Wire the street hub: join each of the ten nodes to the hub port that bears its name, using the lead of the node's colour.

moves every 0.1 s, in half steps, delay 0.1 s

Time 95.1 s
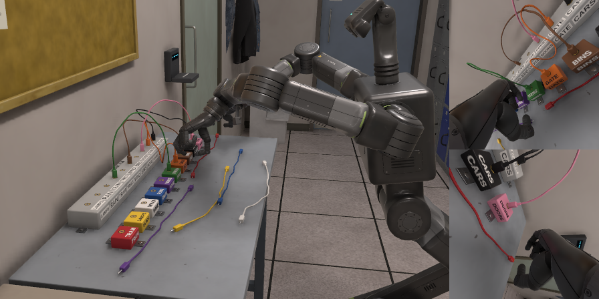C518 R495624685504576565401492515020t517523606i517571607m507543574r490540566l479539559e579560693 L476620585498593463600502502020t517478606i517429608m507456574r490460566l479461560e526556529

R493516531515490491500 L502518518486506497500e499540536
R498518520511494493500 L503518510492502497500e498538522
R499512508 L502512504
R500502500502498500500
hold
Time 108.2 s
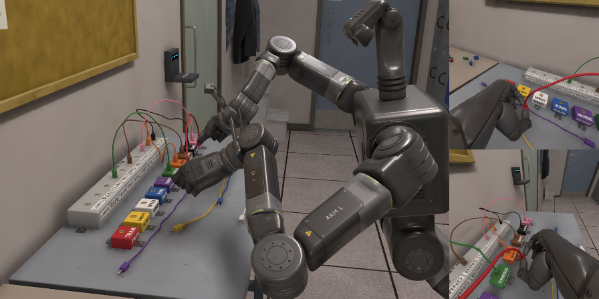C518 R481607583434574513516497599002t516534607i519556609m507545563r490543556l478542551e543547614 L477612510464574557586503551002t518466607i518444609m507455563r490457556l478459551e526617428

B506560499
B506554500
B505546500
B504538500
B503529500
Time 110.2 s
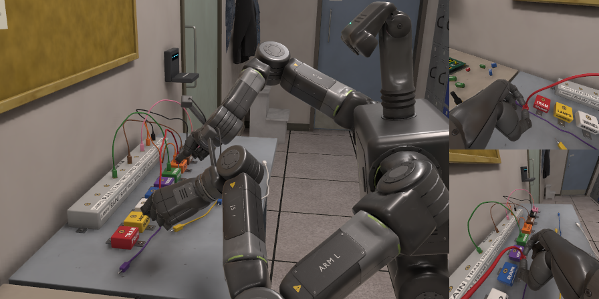C518 R468606545434574513516497599002t516534607i519556609m507545563r490543556l478542551e533547576 L466612474464574557586503551002t518466607i518444609m507455563r490457556l478459551e516617391

R414486496 L455484526
R402484497 L451484529
R402488497 L451488531
R402494497 L451496529t500480488i505522482e481486532
R404502497 L451502529
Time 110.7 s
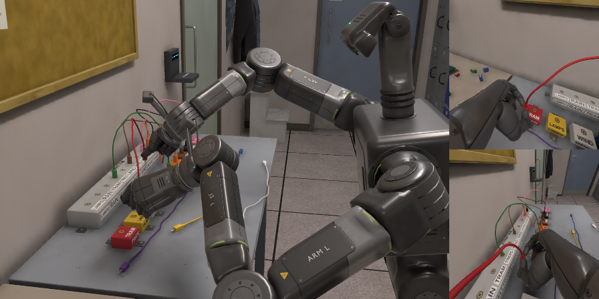C518 R445604545435574514517497599002t516534607i519556609m507545563r490543556l478542551e526550567 L454609481464574557586503551002t518466607i518444609m507455563r490457556l478459551e511615399

R406514497 L453514528
R412526496t504520489 L455526526
R428540495 L466540523
R452548497 L476546516
R474546500 L489544509
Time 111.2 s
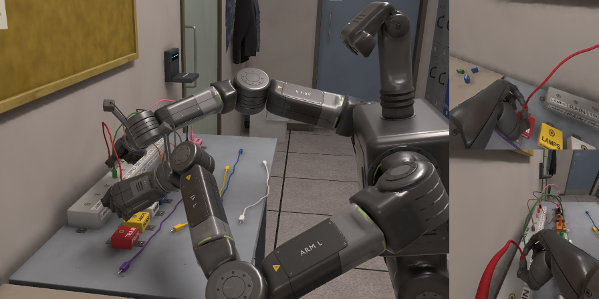C518 R423611544435574513517497599002t517534607i519556609m507545563r490543556l478542551e518562551 L443616487464574557586503551001t515466607i519444609m507455563r490457556l478459551e509615406

R490534501 L496534502
R500518500 L502518500
hold
hold
L502498500
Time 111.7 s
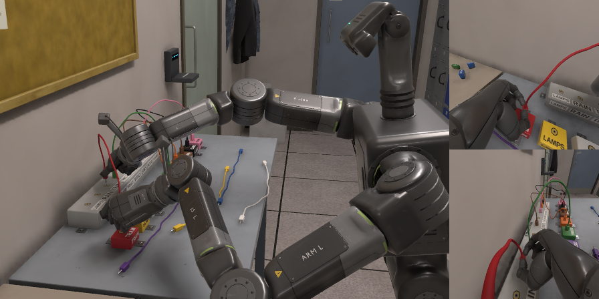C518 R421617544434574513516497599002t518533607i519556609m507545563r490543556l478542551e516568547 L442622488464574557586503551001t515466607i519444609m507455563r490457556l478459551e510619406

hold
Lt504481488
hold
hold
hold
hold
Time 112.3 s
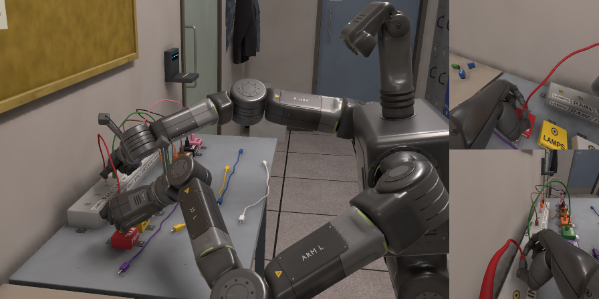C518 R421617544434574513516497599002t518533607i519556609m507545563r490543556l478542551e516568547 L442622488464574557586503551002t516466607i519444609m507455563r490457556l478459551e510619406

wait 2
L502498502
R504504502t503522487i506477480 L502504504t504479487i505523480e498496500
R504512504500502502500t503523486i506477479 L500510504498500500500t504478486i505524479
R502518504 L500516502
R502518502 L502518500
R502518500 L502520500
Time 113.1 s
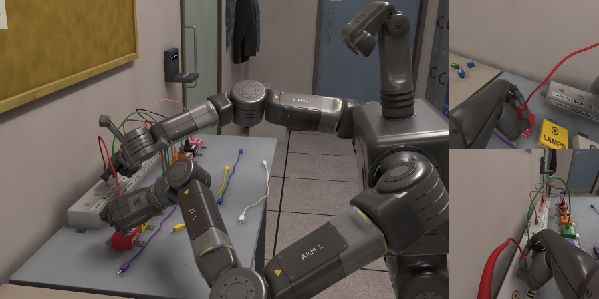C518 R420620544434573514517497598002t518533607i518556609m507545563r490543556l478542551e516569547 L441624488464574557586503551002t516466607i519444609m507455563r490457556l478459551e510619406

R502520500 L500520500
R500518500 L498516502
hold
hold
hold
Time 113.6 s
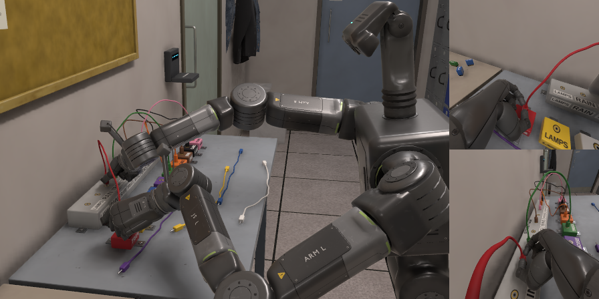C518 R421622544433573514517497598002t519533607i519556608m507545563r490543556l478542551e516571547 L442627488463574557586504551002t516466607i519444609m507455563r490457556l478459551e511620406

R500506500t500513494i503487491 L500506500t502488494i502514491
R500500500t500500501i500499500 L500500502t499500500i500501500
R500496500t500499500i500501500 L498496502t500501500i500499500
R498490500498500500500t500498500i500502500 L498490504500500498500t499502500i499498500
R498478500496500500500t500497500i500502500 L499480506502500496500t500503500i500498499
